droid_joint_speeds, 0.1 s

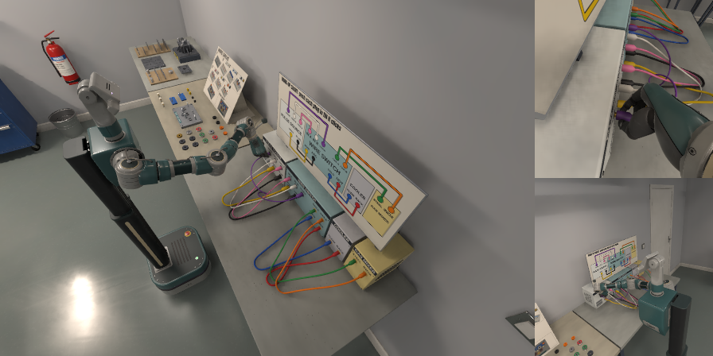R joints 76 7 -79 52 39 -98 156, 722 -71 973, 49 8 -87, -21 -96 -21, 3, tips 10 35 123, 15 62 126, 7 45 62, -10 43 56, -22 42 51. Torso joints 750. Base. Camera 210 -992 1979, 32 57 -76, 88 -48 1

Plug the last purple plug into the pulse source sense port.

[0.02, -0.14, 0.00, -0.30, -0.02, 0.08, -0.02, 1.00, 0.013, -0.008, 0.006, 0.000, 0.000, 0.000, 0.000, 0.000, 0.000, 0.000, 0.000, 0.000, 0.000, 0.000, 0.000, 0.000, 0.000, 0.000, 0.00]
